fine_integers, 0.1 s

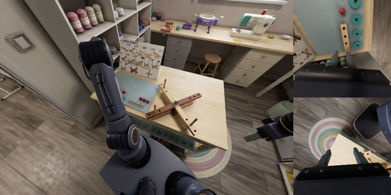R 406 -261 233, 0 0 -100, -77 64 0, 70. L 337 657 174, 0 11 -99, -100 7 1, 24. Base. Head 37 54. Camera 31 46 673, 47 36 -81, 61 -80 0
40588,-26056,23266,-13305,28457,-43,6967,33734,65695,17449,-20917,22342,1235,2370,0,0,0,6512,9356

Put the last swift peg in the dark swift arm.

40598,-26041,23265,-13306,28462,-48,6967,31760,69423,16464,-22012,21105,1483,2370,7,-19,-4,6507,9355
